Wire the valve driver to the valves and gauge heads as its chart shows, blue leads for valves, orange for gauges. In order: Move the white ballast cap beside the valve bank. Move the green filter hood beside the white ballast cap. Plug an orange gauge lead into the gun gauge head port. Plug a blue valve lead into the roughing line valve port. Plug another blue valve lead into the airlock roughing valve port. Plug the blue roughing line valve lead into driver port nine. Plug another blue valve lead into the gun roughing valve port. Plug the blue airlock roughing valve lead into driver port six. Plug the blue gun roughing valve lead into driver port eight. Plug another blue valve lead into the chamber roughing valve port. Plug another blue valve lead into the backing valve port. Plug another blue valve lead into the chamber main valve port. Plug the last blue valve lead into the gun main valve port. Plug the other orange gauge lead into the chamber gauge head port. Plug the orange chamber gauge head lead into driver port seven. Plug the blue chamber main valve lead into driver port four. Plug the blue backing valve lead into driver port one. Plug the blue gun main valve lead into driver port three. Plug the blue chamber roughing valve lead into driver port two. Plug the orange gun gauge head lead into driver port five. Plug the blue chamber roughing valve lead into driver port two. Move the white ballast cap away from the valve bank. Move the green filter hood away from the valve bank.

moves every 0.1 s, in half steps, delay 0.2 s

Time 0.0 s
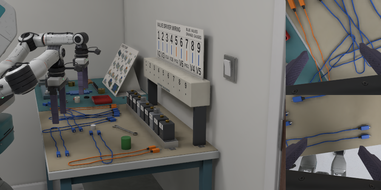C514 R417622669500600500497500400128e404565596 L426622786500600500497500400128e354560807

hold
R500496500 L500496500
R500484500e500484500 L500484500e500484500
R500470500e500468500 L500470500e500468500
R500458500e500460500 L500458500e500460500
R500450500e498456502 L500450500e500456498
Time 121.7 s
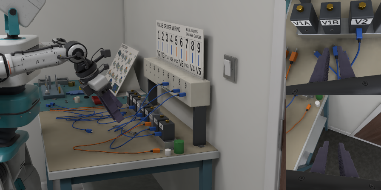C514 R483598587545586523547500412023e382551547 L473640775558577527542500409020e392569817

hold
hold
L514506505500498500503e512498497
L527514510500496500500e522496495
L533522512500496500500e522502495
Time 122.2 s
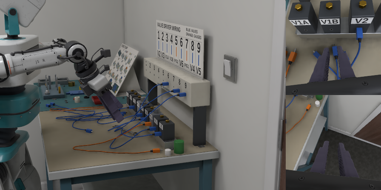C514 R482598587545586523547500412023e382551547 L475641776558577527542500409020e393569816

L531526512
L519526509500498500500
L508524503
L504516502
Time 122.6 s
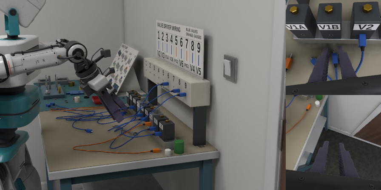C514 R483598587545586523547500412023e382551547 L481646778558577529544500410023e397571814

L500508500
L490502495
L481500489
L479498489
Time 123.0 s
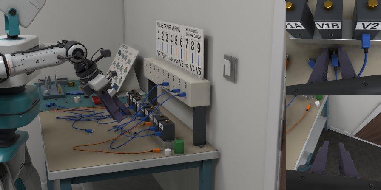C514 R483598587545586523547500412023e382551547 L481649778558577529545500410023e398572814

L479500491
L488500495
hold
hold
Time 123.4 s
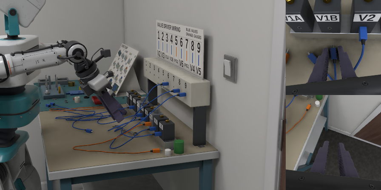C514 R483598587545586523547500412023e382551547 L476648776558576529544500410023e397572815

hold
hold
L500502500500502500500
L498502498500502500477
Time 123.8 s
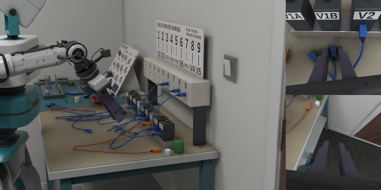C514 R483598587545586523547500412023e382551547 L476648776558577529544500410023e397572815

L498502498500502500500
hold
hold
hold
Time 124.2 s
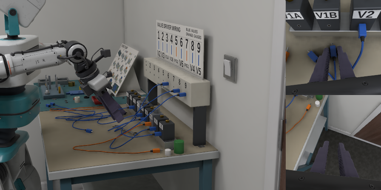C514 R483598587545586523547500412023e382551547 L476649776558577528543500410013e396572815

hold
hold
L496482500500502500500
L492464499500504500500
L492452501500512500500
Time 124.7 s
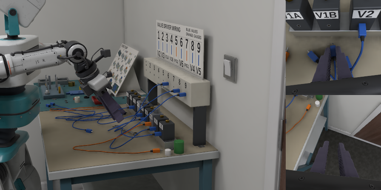C514 R483598587545586523547500412023e382551547 L476647776558576527543500409013e395571815

L498450506500518498500
L511466513500518498500
L521486517502516500500
L523498513500510500500
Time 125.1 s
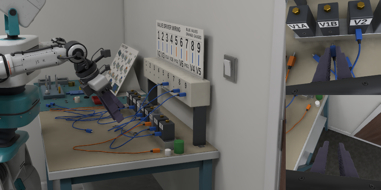C514 R482598587545586524547500412023e382551547 L476638777561576521532500405013e387567818

L516502507
L508500503
hold
hold
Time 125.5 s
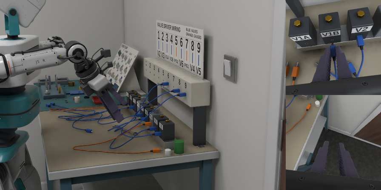C514 R483598587545586523547500412023e382551547 L479638779562576518528500404013e386567818

hold
L504502500500502502500
L506504500500502504500
L508502501
L510500503
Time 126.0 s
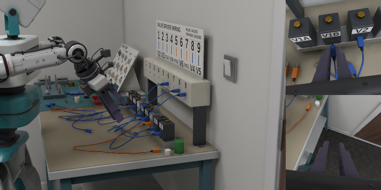C514 R483598587545586523547500412023e382551547 L480638779562577517527500404013e387567818

L510500503
L512500503
L516500505
L520500507
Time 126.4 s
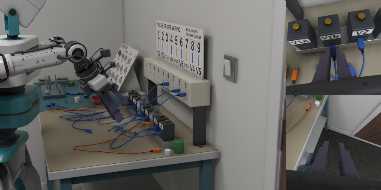C514 R482598587545586523547500412023e382551547 L481638779560578517527500404013e388567818

L525500508
L529500510
L531500510
hold
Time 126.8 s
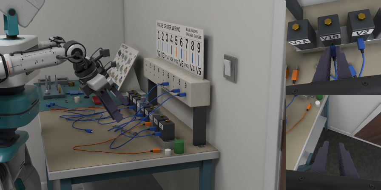C514 R482598587545586524547500412023e382551547 L481638779559579517527500404013e389567817

hold
hold
L506502502
L500502500500500496510
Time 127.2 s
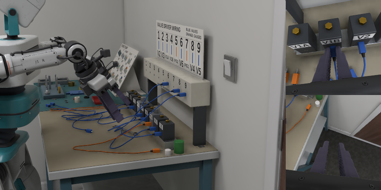C514 R482598587545586523547500412023e382551547 L484638780560578518527501404013e389567817

L498502498500500498500
hold
hold
hold
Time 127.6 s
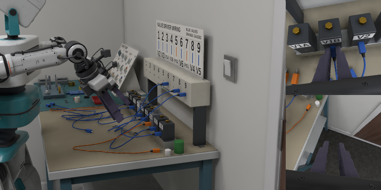C514 R483598587545586523547500412023e382551547 L483638780561577518527500404018e389568817

hold
L498496500
L488480499
L474458496500500502500
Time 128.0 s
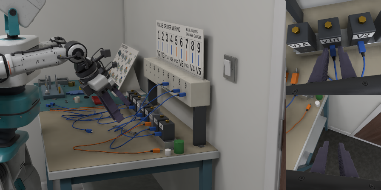C514 R483598587545586523547500412023e382551547 L483638780561577518527500404023e389567818

L452442501498500506500
L435436512497498510500
L427446523497490512500
L430462529497480512500
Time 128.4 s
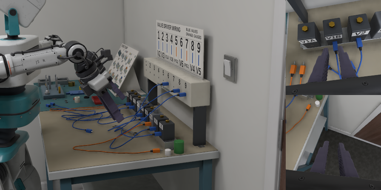C514 R483598587545586524547500412023e382551547 L471624781557580517529500404023e379564819

L446482528497472508500
L460496525496466504500
L467502522498464504500
L467504522500466504500
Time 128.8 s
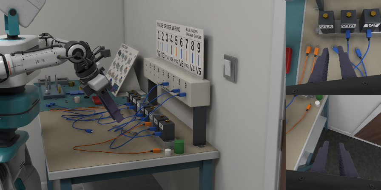C514 R483598587545586523547500412023e382551547 L460621787548584527549500413023e372563820

L467504522500466502500
L465502520498466502500
L465502520498466502500
L465502520498466502500
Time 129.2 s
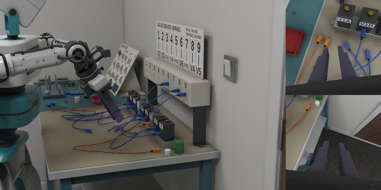C514 R483598587545586523547500412023e382551547 L452621792538585537570500429023e373563820

L465502518498466502500
L467502518498466502500
L467504518498466502500
L465504518498466502500
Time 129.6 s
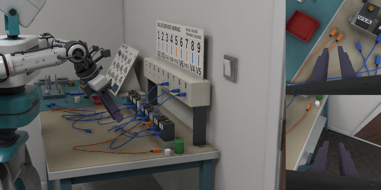C514 R483598587545586523547500412023e382551547 L445622796528586544585500447023e374563820

L465502518498466502500
L465502518496464502500
L465502518496466500500
L465502516498466500500
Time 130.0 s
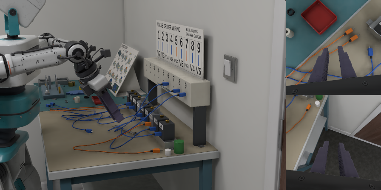C514 R483598587545586523547500412023e382551547 L438622800514587547596500472023e374563820

L465502516498466502500
L467502516498466502500
L465502516498466500500
L465502514498466500500
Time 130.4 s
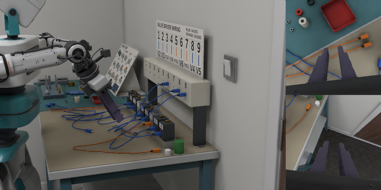C514 R483598587545586523547500412023e382551547 L429623804499588547600500501023e372563820

L465502514498466500500
Re502500500 L467502516496466500500e480506499
L467502516498466498500
L465504516498466498500
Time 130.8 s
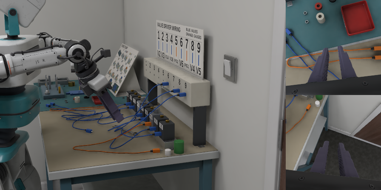C514 R483598587544586523547500412023e382551547 L421623808487589543596500528023e368563820

L457520521498468500500
L454538527498472500500
L458552529500484500500
L466556526500494500500
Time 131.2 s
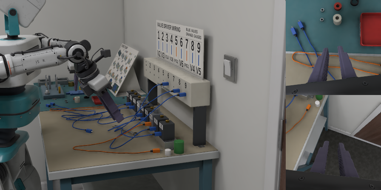C514 R483598587545586523547500412023e382551547 L413628812479590539588500548023e360563819

L477542518e472500496
L487524511e482502497
L496510504e490502501
hold
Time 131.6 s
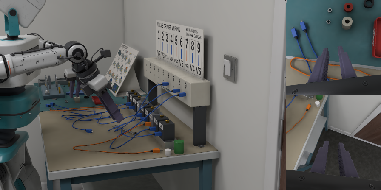C514 R483598587545586523547500412023e382551547 L407637817478590538587500550023e354563818

L500500500
hold
B500500501
B500500511
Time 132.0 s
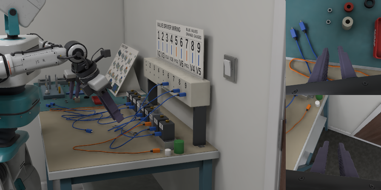C514 R483598587545586523547500412023e382551547 L407637817478590538587500550023e354563818

B500500528
R502500502 B500500544
R502500504 L498502502 B500500553
B500500552
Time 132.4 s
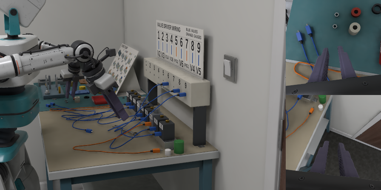C514 R490598597543586527553500415023e393551549 L397637821475590536582500557023e343563818

B500500544
L500498498 B500500528
R500500498
R498500496 L502500500
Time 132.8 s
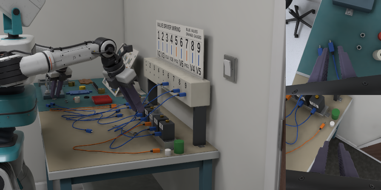C514 R500598617538587532564500424023e411550556 L377637825470590533574500567023e325563815

L502500500
hold
hold
L496510504500496500500
